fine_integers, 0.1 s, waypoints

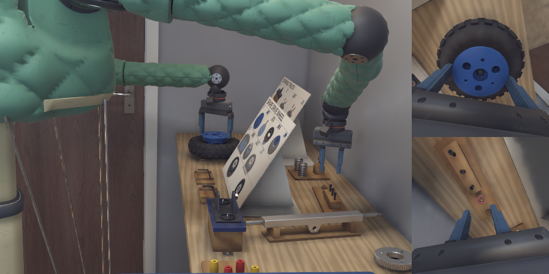R 828 -227 91, 0 0 -100, -63 78 0, 40. L 766 291 95, 0 0 -100, -41 91 0, 107. Base. Camera -413 -1347 591, 55 80 -25, 83 -56 3
82785,-22695,9080,10421,-29629,15,3960,76553,29095,9453,-6659,30672,34,10682,0,0,0

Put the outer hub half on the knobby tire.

82783,-22693,9085,10501,-29618,13,3960,76564,29079,8005,-6654,30672,30,9684,-32,-57,8
